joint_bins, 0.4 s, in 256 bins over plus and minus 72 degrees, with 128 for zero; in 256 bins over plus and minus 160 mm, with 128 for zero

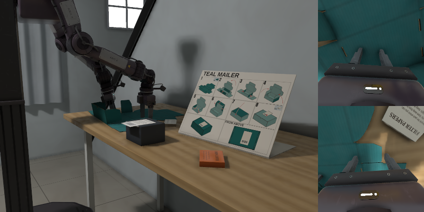R joints 13 3 -5 57 -19 -68 23, 481 -187 26, 1 6 -100, -2 -100 -6, 80. L joints 27 19 -78 71 -27 -46 75, 389 15 17, 23 -11 -97, -42 -91 0, 50. Torso joints 945. Base. Camera -145 -1470 329, 47 87 -17, 88 -48 0

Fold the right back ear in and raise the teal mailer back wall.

128 128 128 128 128 128 128 186 128 128 128 128 128 128 128 117 128 128 128 128
